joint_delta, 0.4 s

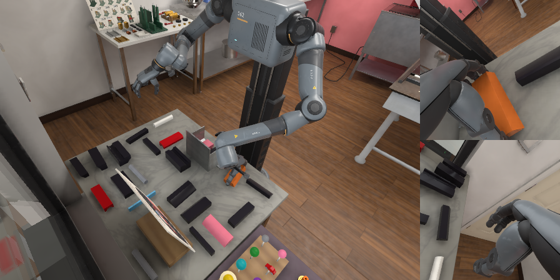R joints 10 47 -34 122 5 -90 67, 512 -265 203, -3 -14 -99, 92 -39 3, 64, tips 17 7 124, 27 87 125, 6 87 124, -13 40 66. L joints 26 42 -47 81 79 -98 -135, 424 260 14, 3 -5 -100, 97 26 1, 96, tips 17 15 119, 30 -117 116, 6 -116 120, -18 -112 119. Torso joints 854. Base. Camera 996 636 854, -52 -50 -69, -73 68 6

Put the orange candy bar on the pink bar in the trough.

R500500500500500500500499t500500500i500500500m500500500r500500500 L498503501507499500504500t501481504i499510504m499512502r500500500 B500500500
